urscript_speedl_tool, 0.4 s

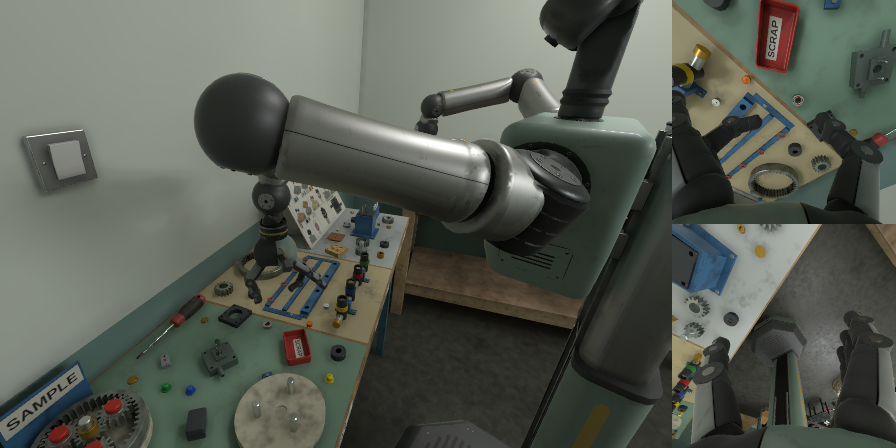R 309 378 1097, 1 100 1, 92 -1 38, 126, tips 0 -75 145, 23 74 147, 0 74 147, -23 74 147. L -120 450 592, 2 100 -3, -93 0 -37, 60, tips 0 46 144, 23 -102 129, 0 -31 132, -23 -102 129. Base. Camera 553, 1 42 91, 100 -3 0

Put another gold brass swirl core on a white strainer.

speedl(in_tool([0.000, 0.000, 0.000, 0.00, 0.00, 0.00]), a=5) # right
rq_move(0) # right
set_thumb([0.000, 0.000, 0.000]) # right
set_index([0.000, 0.000, 0.000]) # right
set_middle([0.000, 0.000, 0.000]) # right
set_ring([0.000, 0.000, 0.000]) # right
speedl(in_tool([0.032, 0.201, 0.029, 0.01, -0.03, 0.10]), a=5) # left
rq_move(182) # left
set_thumb([0.000, -0.032, -0.030]) # left
set_index([0.000, 0.000, 0.000]) # left
set_middle([0.000, 0.012, 0.000]) # left
set_ring([0.000, 0.000, 0.000]) # left
set_base([0.000, 0.000, 0.000])
